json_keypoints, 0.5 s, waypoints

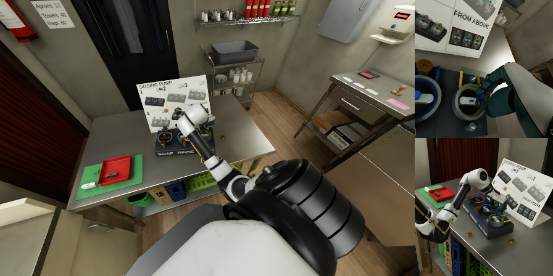R 470 -380 127, 0 0 -100, 52 -85 0, 4, tips 15 35 124, 24 55 126, 6 54 125, -10 43 56, -22 42 51. Base. Head -40 50. Camera 51 -53 682, 49 -41 -77, -64 -77 0
{"arm": {"points": [470.2, -379.6, 247.0, 463.8, -369.3, 127.0, 476.3, -389.9, 127.0], "thumb": [15.0, 35.4, 124.3], "index": [24.0, 54.5, 125.6], "middle": [6.2, 54.4, 125.5], "ring": [-10.0, 43.4, 55.5], "little": [-21.9, 42.2, 50.6]}, "base": [0.0, 0.0, 0.000], "head": [-0.698, 0.872]}

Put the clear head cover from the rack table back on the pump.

{"arm": {"points": [469.4, -380.2, 236.0, 464.4, -371.2, 116.1, 474.6, -388.4, 116.0], "thumb": [15.6, 45.6, 121.0], "index": [22.6, 49.1, 123.7], "middle": [5.8, 48.0, 122.5], "ring": [-10.4, 42.9, 55.7], "little": [-21.4, 41.7, 51.0]}}
